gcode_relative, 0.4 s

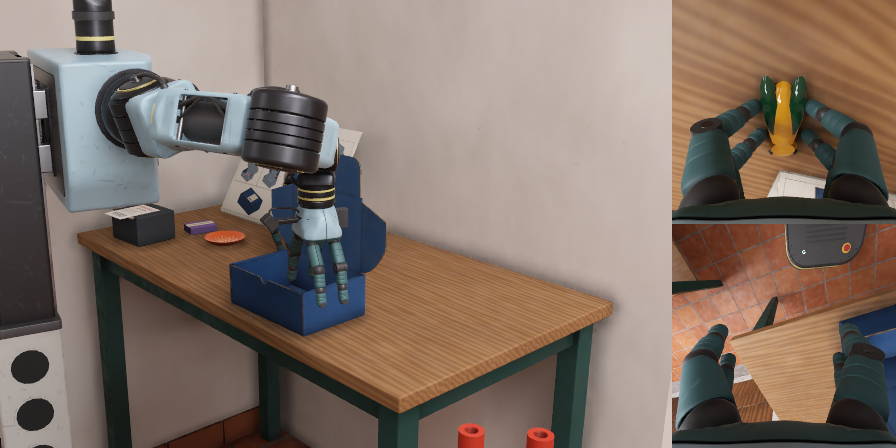R 324 -251 151, 0 0 -100, 7 100 0, 112, tips 19 -66 131, 19 66 131, -19 66 131, -19 -66 131. L 550 318 15, 0 0 -100, -54 84 0, 44, tips 19 29 132, 19 -31 131, -19 -28 131, -19 28 131. Base. Camera -226 -1366 611, 45 85 -28, 89 -46 0

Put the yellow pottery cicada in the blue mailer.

T2 G91 G1 X0.0 Y0.0 Z0.0 A0.0 B0.0 C0.0 S43.4
T2 M100 (thumb) 0.0 4.1 -0.9
T2 M100 (index) 0.0 -1.6 -0.4
T2 M100 (middle) 0.0 6.5 -0.4
T2 M100 (ring) 0.0 -7.9 -0.3
